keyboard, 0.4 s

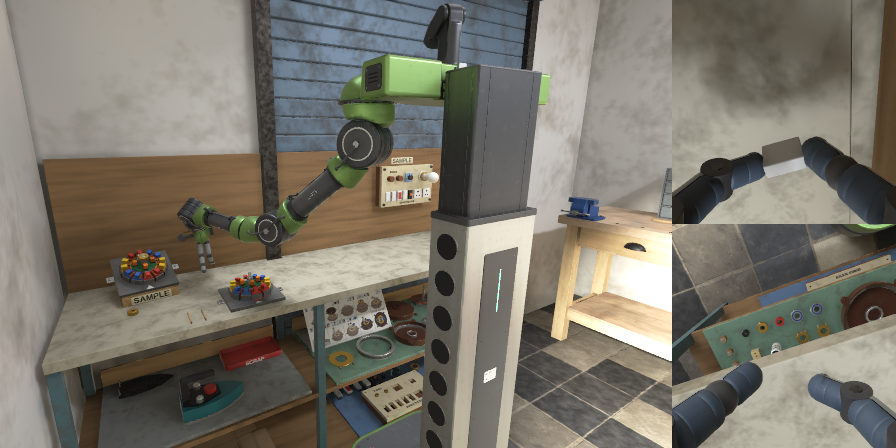R 594 420 1448, 0 100 0, -96 0 -26, 66, tips 0 -21 146, 12 104 128, -12 21 147. L -490 452 1314, 10 98 17, -27 -14 95, 61, tips 0 19 146, 12 -104 128, -12 -16 145. Base. Camera 519, 0 23 97, 100 1 0

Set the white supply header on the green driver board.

R> x1 L> d7 r11 s16 k8 e31 j22 x15
